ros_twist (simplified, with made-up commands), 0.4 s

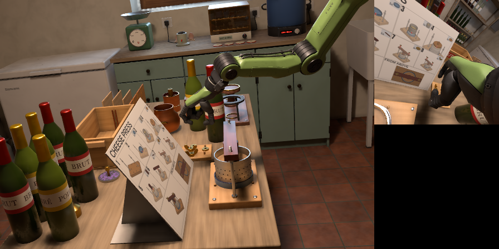R 548 -408 922, 2 -1 -100, 71 -70 2, 22, tips 17 21 106, 17 72 107, 6 44 75, -10 40 67. Base. Camera 1001 701 1408, -32 -87 -37, -91 39 -12

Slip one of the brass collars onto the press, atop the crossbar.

twist: {linear: {x: -0.073, y: -0.150, z: -0.140}, angular: {x: -0.01, y: 0.09, z: -0.28}}
gripper: {position: 0.022}
thumb: {thumb_x: 0.000, thumb_y: 0.000, thumb_z: 0.000}
index: {index_x: 0.000, index_y: 0.000, index_z: 0.000}
middle: {middle_x: 0.000, middle_y: 0.000, middle_z: 0.000}
ring: {ring_x: 0.000, ring_y: 0.000, ring_z: 0.000}
cmd_vel: {linear: {x: 0.000, y: 0.000}, angular: {z: 0.000}}
